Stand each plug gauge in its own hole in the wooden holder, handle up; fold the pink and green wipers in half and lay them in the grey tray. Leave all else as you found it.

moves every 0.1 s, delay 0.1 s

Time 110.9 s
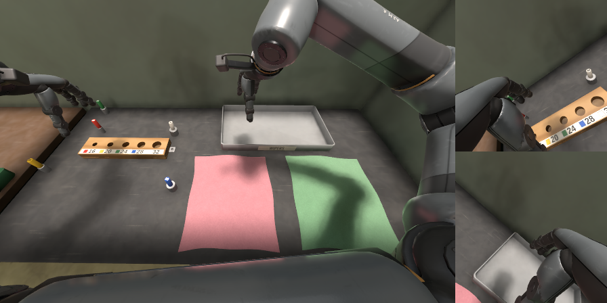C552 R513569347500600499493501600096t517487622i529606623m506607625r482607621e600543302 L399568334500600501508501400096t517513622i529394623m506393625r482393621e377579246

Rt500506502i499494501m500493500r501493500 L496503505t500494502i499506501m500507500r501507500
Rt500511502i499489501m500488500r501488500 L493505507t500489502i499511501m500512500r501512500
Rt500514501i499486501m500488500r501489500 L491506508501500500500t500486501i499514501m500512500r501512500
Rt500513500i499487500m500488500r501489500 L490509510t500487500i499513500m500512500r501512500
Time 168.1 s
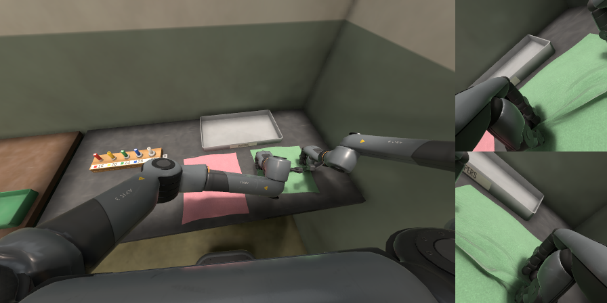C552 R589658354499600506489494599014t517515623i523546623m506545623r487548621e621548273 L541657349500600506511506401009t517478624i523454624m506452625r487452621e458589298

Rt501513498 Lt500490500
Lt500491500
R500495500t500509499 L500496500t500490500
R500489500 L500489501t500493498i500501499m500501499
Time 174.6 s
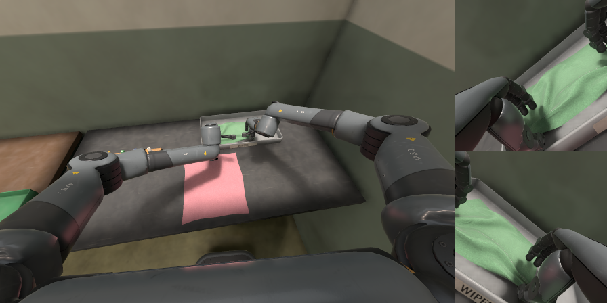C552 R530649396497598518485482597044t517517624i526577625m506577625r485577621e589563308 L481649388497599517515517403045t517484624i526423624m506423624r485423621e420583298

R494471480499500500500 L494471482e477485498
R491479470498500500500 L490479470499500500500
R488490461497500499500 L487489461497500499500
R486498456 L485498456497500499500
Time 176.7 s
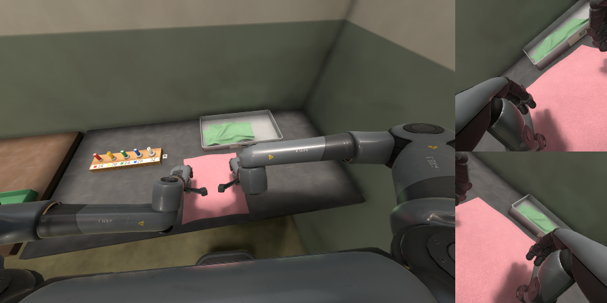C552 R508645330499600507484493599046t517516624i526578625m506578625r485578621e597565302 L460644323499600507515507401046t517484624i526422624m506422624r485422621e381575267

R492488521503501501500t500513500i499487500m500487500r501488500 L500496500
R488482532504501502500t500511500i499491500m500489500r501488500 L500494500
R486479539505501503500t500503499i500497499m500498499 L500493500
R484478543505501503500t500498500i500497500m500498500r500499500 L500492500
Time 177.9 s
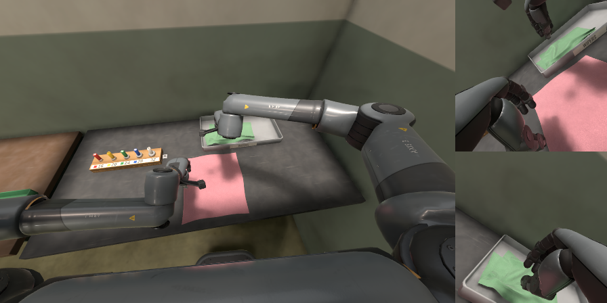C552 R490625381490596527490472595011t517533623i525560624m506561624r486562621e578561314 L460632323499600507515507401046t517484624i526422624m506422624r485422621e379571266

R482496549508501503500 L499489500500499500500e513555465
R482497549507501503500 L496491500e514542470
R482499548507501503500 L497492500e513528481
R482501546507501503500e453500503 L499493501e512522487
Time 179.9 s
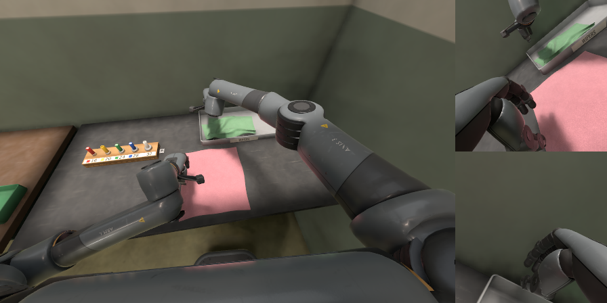C552 R475624423483587546495453588014t517532624i525562625m506562625r486562621e539562317 L460626323499600507515507401046t517484624i526422624m506422624r485422621e389599248

R500520500e499521500 L501520499e500520500
R500520500e499520500 L500519500e500520501
R500517500e501519501 L500517500e500520502
R500510500e504515501 L500511500e500517503
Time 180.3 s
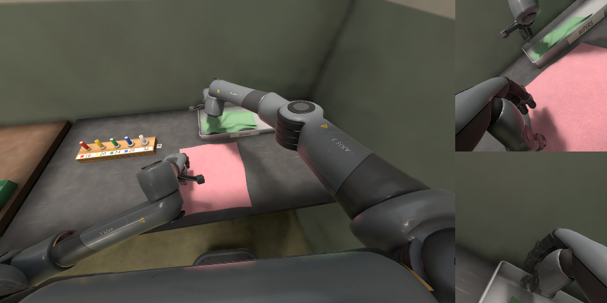C552 R475625423483587546495453588014t517532624i525562625m506562625r486562621e539562317 L460626323499600507515507401046t517484624i526422624m506422624r485422621e389599248

hold
R501500500
hold
hold
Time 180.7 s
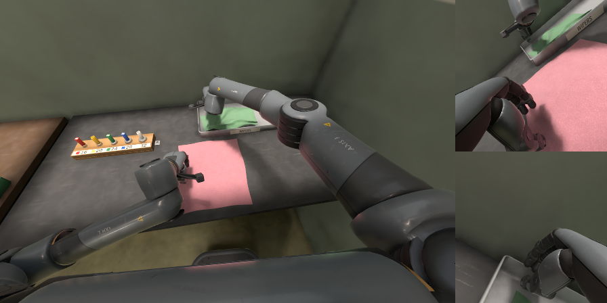C552 R475623423483587546495453588014t517532624i525562625m506562625r486562621e540561317 L460624323499600507515507401046t517484624i526422624m506422624r485422621e389598248

hold
R503507501
R507512502e494502500
R507513502
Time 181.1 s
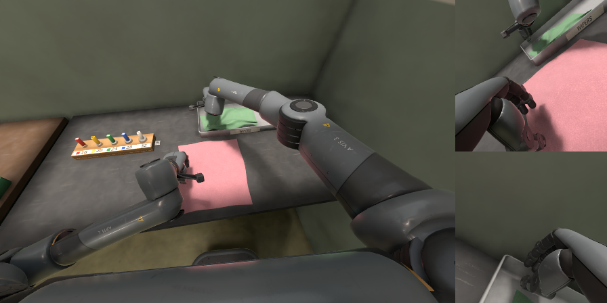C552 R475624423483587546495453588014t517532624i525562625m506562625r486562621e540562317 L460624323499600507515507401046t517484624i526422624m506422624r485422621e389598248

R504511502
R502511501
R501509500
hold
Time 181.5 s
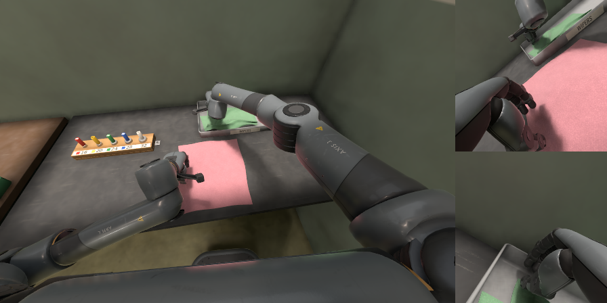C552 R477629424483587546495453588014t517532624i525562625m506562624r486562621e537564316 L460624323499600507515507401046t517484624i526422624m506422624r485422621e389598248

R500504500
Rt500497500
hold
R500502500t499495501
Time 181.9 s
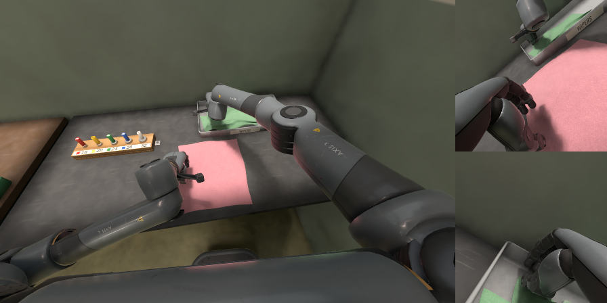C552 R477630424483587546495453588011t517535623i525562625m506562625r486562621e536564316 L460624323499600507515507401046t517484624i526422624m506422624r485422621e389598249

R495502497
R490502494t499494502e491496499
R488503491t499493502e493497500
R488502489t500492502
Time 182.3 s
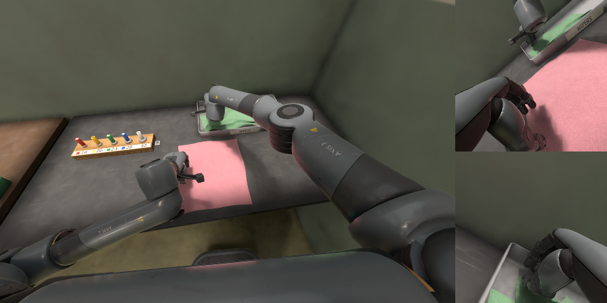C552 R475630423483587546495452588011t517534623i525562625m506562625r486562621e534563316 L460624323499600507515507401046t517484624i526422624m506422624r485422621e389599249

R490503487t500492502
R493503487
R494503486t500491502
R494503487e503494502
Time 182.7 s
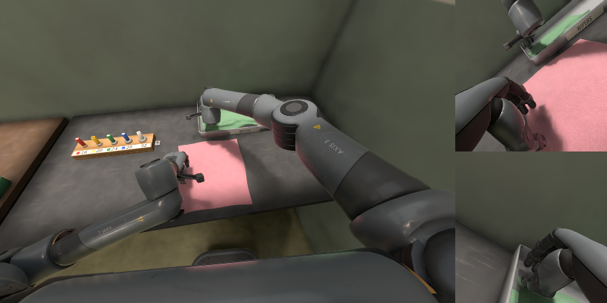C552 R471630417483587546496452588012t517534623i525562625m506562625r486562621e536562316 L460624323499600507515507401046t517484624i526422624m506422624r485422621e389598249

R497503492t499490502
hold
R500504499
Rt499490501
hold
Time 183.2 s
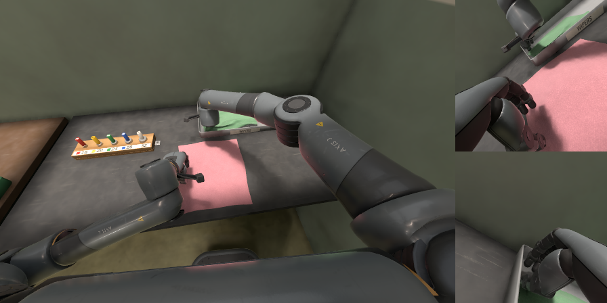C552 R470630415483587546496452588013t517533624i525562625m506562625r486562621e538560317 L460624323499600507515507401046t517484624i526422624m506422624r485422621e389598249

R500500499t498490501e498498499 L500496500e500497500
R500493499e498491499 L500489500e500489500
R500484500e499483499 L500482500e500482500
R500476500t500500501e501478500 L500476500e500479502
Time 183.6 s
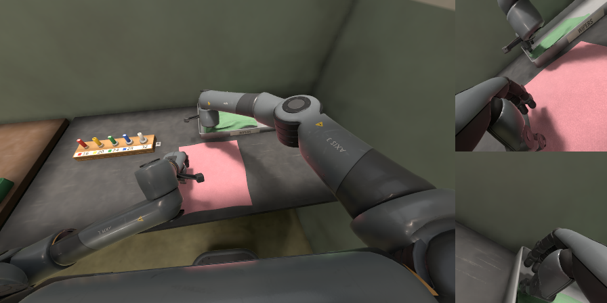C552 R470630414483587546495453588021t516525624i525562625m506562625r486562621e538561317 L460624323499600507515507401046t517484624i526422624m506422624r485422621e389600248

R500474499t501506499e502476501 L500474500e501480502
R500477499t501508499e501479500 L500478500e501480501
R500479500e500480500 L500480500e500480500
R501481501e499480500 L500481500e500480500
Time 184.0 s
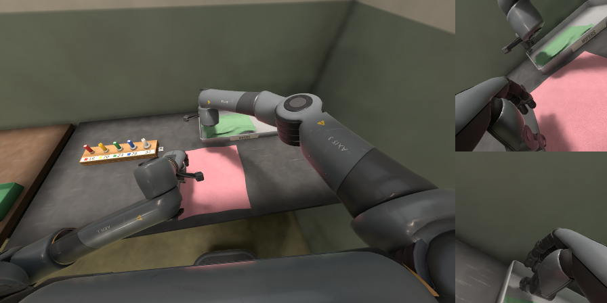C552 R470629414483587546495453588016t517529624i525562625m506562625r486562621e538560317 L460623323499600507515507401046t517484624i526422624m506422624r485422621e389600249

R500481500e499481500 L500481500e500480500
R500480499e500481500 L500480500e500480500
R500480499e500481500 L500480500e500480500
R500484500e498483499 L501484500e500480499
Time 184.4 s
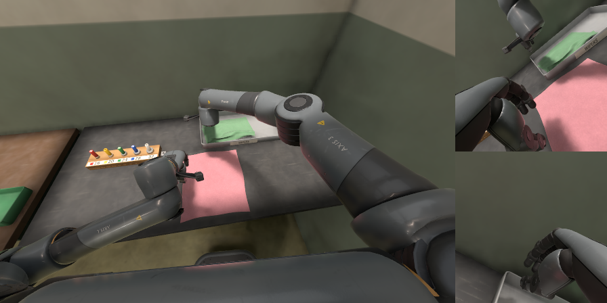C552 R470629414483587546495453588015t517531624i525562625m506562625r486562621e538560317 L460622323499600507515507401046t517484624i526422624m506422624r485422621e389600249

R500491500e496489498 L500491500e500485498
Le500494498
hold
L500500500
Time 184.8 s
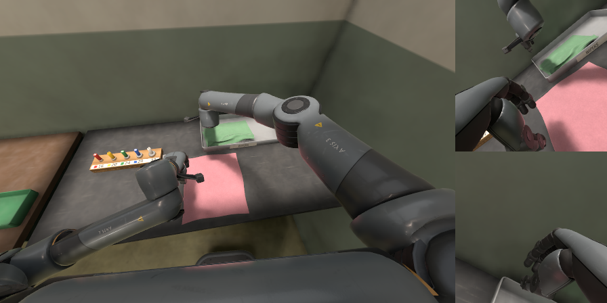C552 R470631414483587546495453588015t517531624i525562625m506562625r486562621e537560317 L460624323499600507515507401046t517484624i526422624m506422624r485422621e389598248

hold
hold
R504500492499500499500t500494500i501506500m500506500r499506500 L501501499
R509502483497500499500t500489500i501511500m500511500r499512500e516485505 L500504500
R514504473496500498500t500485500i501515500m500513500e522480506 L500506500
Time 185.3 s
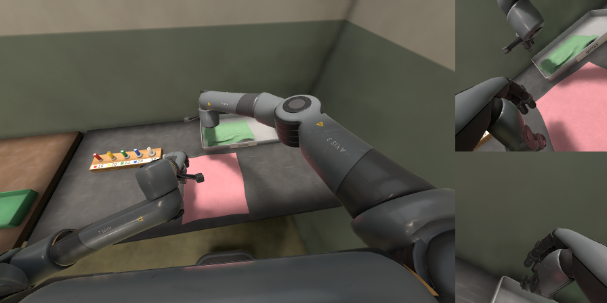C552 R470631413484588545495453588016t517531624i525563625m506563625r486563621e539559317 L460624323499600507515507401046t517484624i526422624m506422624r485422621e389599248

R518506464495499497500m500511500r499510500 L501506500
R520507458494499497500r499506500 L501507500
R521507457493499497500 L501509500
R521507456493499497500r500502500 L500511499
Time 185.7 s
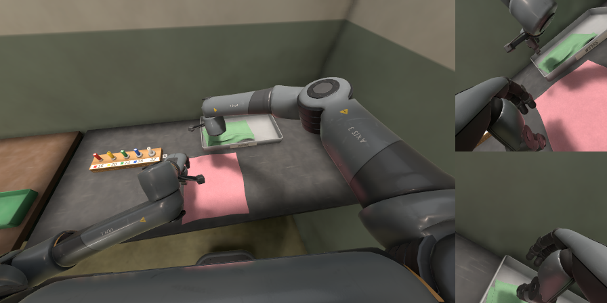C552 R477633398486591539493459591045t517517624i526578625m506577625r485576621e551551319 L460627323499600507515507401046t517484624i526422624m506422624r485422621e389599247

R521507456493499497500 L500512500
R521508455493499497500 L500513500
R521508455493499497500 L501514500
R521508456493499497500 L501515500
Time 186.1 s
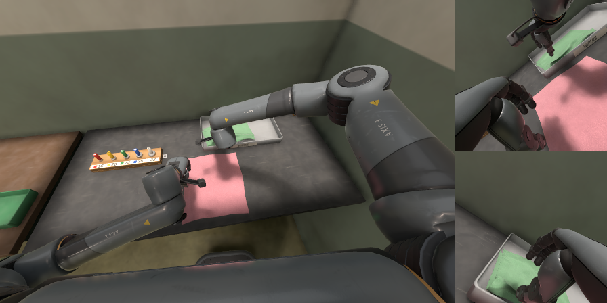C552 R487636378490595530490469595046t517516624i526578625m506578625r485578621e563545319 L460633323499600507515507401046t517484624i526422624m506422624r485422621e390600246

R521508456493499497500 L501513500
R521507456493499497500 L500512500
R521507456493499497500 L500511500e499498499
R521508456493499497500 L501510500
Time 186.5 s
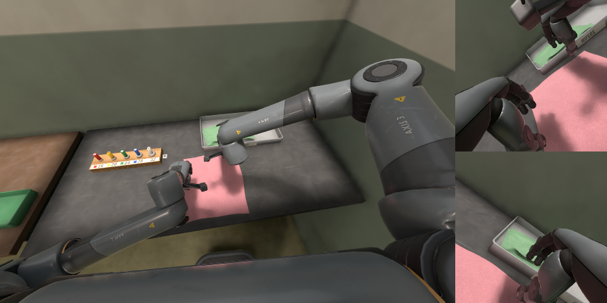C552 R496640359493598521488479597046t517515624i526578625m506578625r485578621e572542317 L460639323499600507515507401046t517484624i526422624m506422624r485422621e390601244

R520508457494499497500 L500508501
R519507460494500497500 L500507501
R517506464494500497500 L500506500
R513505473496499498500 L500504500
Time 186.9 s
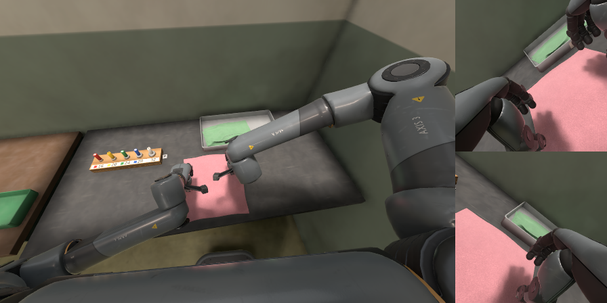C552 R504643339497599511486488598046t517515624i526578625m506578625r485578621e578541315 L460643323499600507515507401046t517484624i526422624m506422624r485422621e390601244

R508504482497499498500 L500503500
R504502491
hold
R500500500
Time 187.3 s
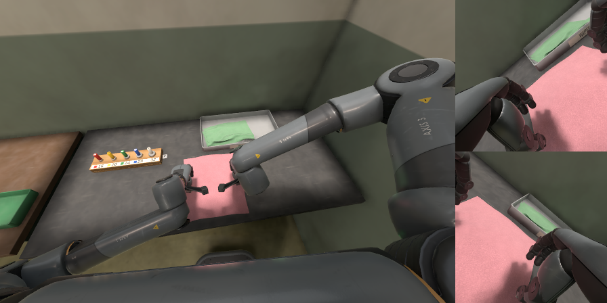C552 R509645331499600507485493599046t517515624i526578625m506578625r485578621e580541314 L460644323499600507515507401046t517484624i526422624m506422624r485422621e391601243

hold
R500501500 L501501500
R500508502 L500508501
R500516503 L500516503
R500520504 L500521505500501500500
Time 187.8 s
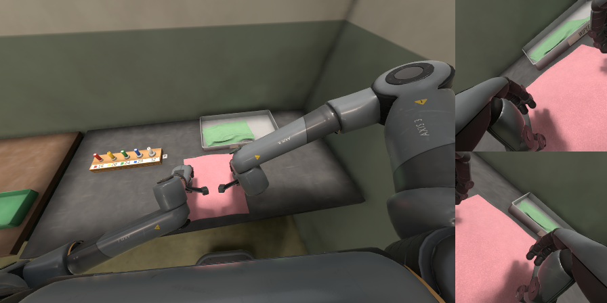C552 R509648331499600507485493599046t517515624i526578625m506578625r485578621e580542314 L460647324499600507515507401046t517484624i526422624m506422624r485422621e391602243

R500520504 L500521505
R500517502 L499517503
R500513500 L500513501
R500510500 L500510500
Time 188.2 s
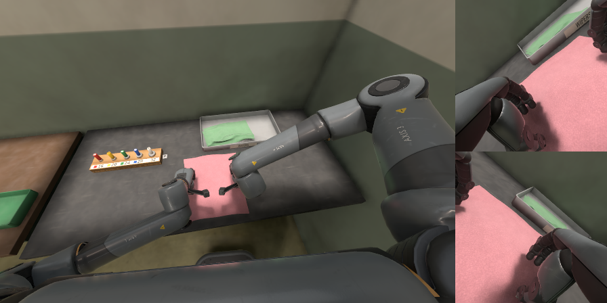C552 R509656332499600507485493599046t517515624i526578625m506578625r485578621e578548315 L460655325499600506514507401046t517484624i526422624m506422624r485422621e393603243

R500508500 L500508499
R500505500 L500505500
hold
R501503500500501500500
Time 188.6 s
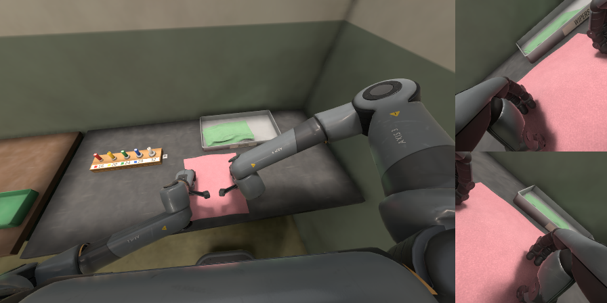C552 R509658333499600507485493599046t516516623i526578625m506578625r485578621e577550316 L460657326499600507514507401046t516484624i526422624m506422624r485422621e393604243

R500503501 Lt501501500
R500503502t501499500 L499504501
R499503507 L498503507t502501500
R498502514 L497503513e500499510
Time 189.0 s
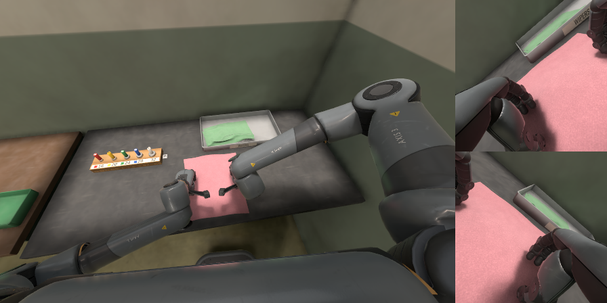C552 R508658334499600506486494599048t516513623i526578625m506578625r485578621e577550316 L460657327499600506514506401049t516487624i526422624m506422624r485422621e393604244

R498502518e496497502 L497503517t502498500
R498502520t502505500 L497503519t502493500
R498502520t502508500 L496503519t502490500
R498502518t502511500 L496503518t502487500
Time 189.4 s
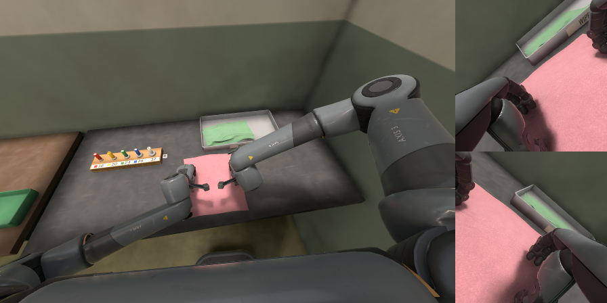C552 R508658339499600506485494599054t516508623i526578625m506578625r485578621e576549316 L459657333499600506514506401055t517494623i526422624m506422624r485422621e394604248

R498502513t502512500 L498503512t501486500
Rt501512500 Lt501484499
Rt501512500 Lt502484499
Rt501512500 L498503503t502485499
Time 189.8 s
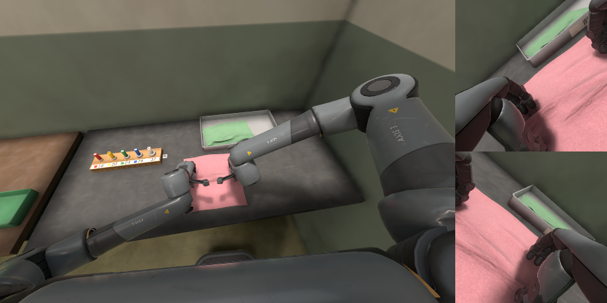C552 R507658343499600506485494599050t517512624i526578625m506578625r485578621e575548317 L459657336499600506514506401049t517488624i526422624m506422624r485422621e394604250

Rt501511499 Lt501488499
Rt501510499 Lt501489499
Rt501510499
Lt501493499
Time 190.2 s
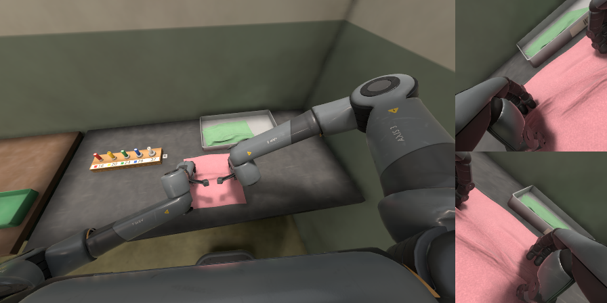C552 R507658343499600506485494599044t517517624i526578625m506578625r485578621e575549317 L459657336499600506514506401042t517481623i526422624m506422624r485422621e394604250

Rt501506499
Lt500496500
Rt501504499 Lt500497500
Rt501503500 Lt500498500
Rt500502500 Lt500499500
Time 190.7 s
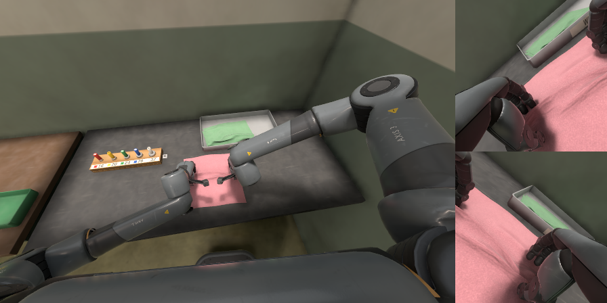C552 R507658343499600506485494599042t517520623i526578625m506578625r485578621e575549317 L459657336499600506514506401042t517480623i526422624m506422624r485422621e394604250

Rt500501500 Lt500499500
Rt500501500 Lt500501500
Rt500499500
Rt500501500r500497500 Lt500499500r500503500
R501501502t500504500i500498500m500499500r500495500 L499502502t500496500i500502500m500501500r500505500
R501501502t500502500i500497500m500497500r500497500 Lt500498500i500503500m500503500r500503500
R500501503i500495500m500495500r500497500 L499502502i500505500m500505500r500503500
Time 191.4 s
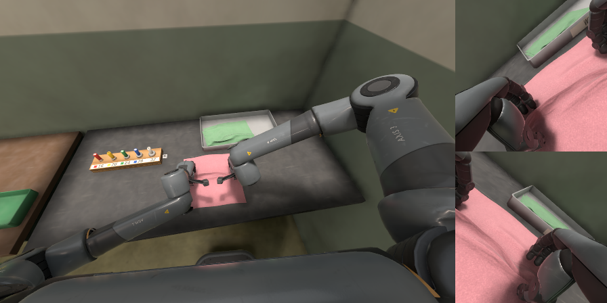C552 R507658343499600506486494599043t517519623i526578625m506578625r485576621e575549316 L459657336499600506514506401043t517481623i526422624m506422624r485424621e394604250

Rt500502500i500499500m500499500r500497500 L499502503i500501500m500501500r500503500
R500501503t499500500m500499500r500499500 Lt499500500m500501500r500501500
R500501503t500505500i500495500m500495500r500495500 L498502503t500499500i500504500m500505500r500505500
R500502504i500495500m500495500 L498502503t500499500m500505500
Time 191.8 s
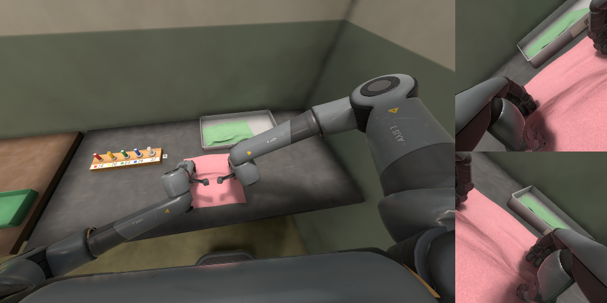C552 R507658343499600506486494599041t517518624i526575625m506575625r485572621e575548316 L459657336499600506514506401041t517482624i526425624m506425624r485428621e395604250

Rt500510500m500495500r500495500 L498502503t500499500m500505500r500505500
Rt500502500i500495500m500495500r500496500 L499502503i500504500m500505500r500504500
R500502504m500495500r500495500 L499503503i500504500m500505500r500505500
Ri500495500m500495500 L499503503t500498500i500504500m500505500
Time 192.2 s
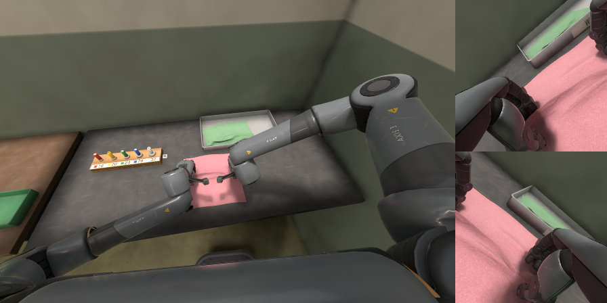C552 R507657344499600506486494599034t517519624i526570625m506569625r486567621e575548317 L459657337499600506515506401038t517485624i526430624m506431624r486433621e395604251

Ri500495500m500495500r500495500 Li500504500m500505500r500505500
R501502503i500495500m500495500 L498503503t500497500i500504500m500505500
Ri500495500m500495500r500495500 Li500504500m500505500r500505500
R500502503i500495500m500495500 L498503503i500504500m500505500
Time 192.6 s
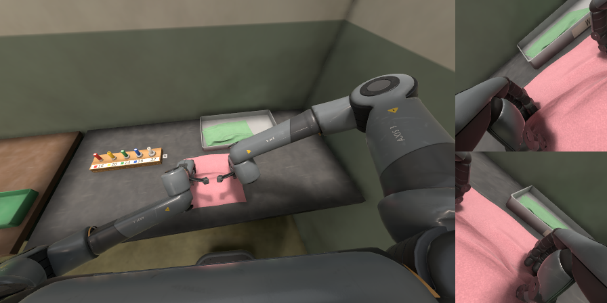C552 R507657344499600506486494599031t517516624i525563625m506563625r486562621e575548317 L459657338499600506514506401034t517487624i525435624m506437625r486438621e395604251

R500502504i500495500m500495500r500495500 Li500504500m500505500r500505500
Ri500495500m500495500r500495500 L499503503i500504500m500505500r500505500
R500502504i500495500m500495500r500495500 Li500505500m500505500r500505500
Ri499495500m500494500r500494500 L498502502i500505500m500505500r500505500
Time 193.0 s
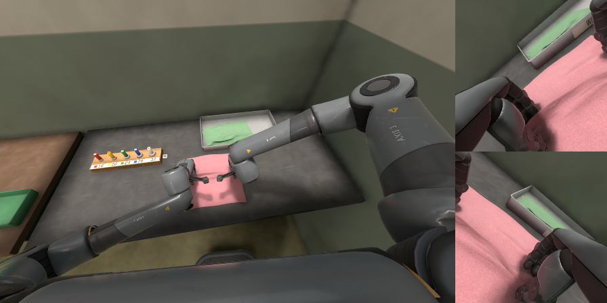C552 R507657345499600506486494599026t517514624i524557625m506556625r487556621e575548317 L459657338499600506515506401030t517488624i525440625m506444625r487444621e395604251

R501501503i499494500m500494500r500494500 Li500505500m500505500r500506500
Ri499494500m500494500r501494500 L499501502i500505500m500505500r500506500
R500500502t500508500i500495499m500497500 Li500505500m500505500
R500500501t500514498i500495498m500498498 Li500505500
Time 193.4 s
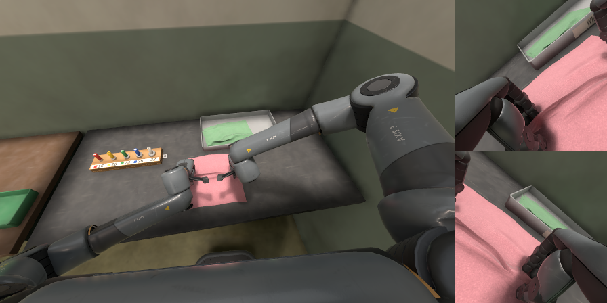C552 R507657345499600506486494599019t517515624i524552625m506550625r487550621e575548316 L458657338499600506515506401023t517487624i524446625m506449625r487450621e395604251

Rt501520497i499494498m500496498 Li500505499
Rt501520496i499493497m500494498 Lt500487499i500503499m500502499
Lt501481498i500505498m500503498
Rt501513497m500497499 Lt501477496i499507497m500504497
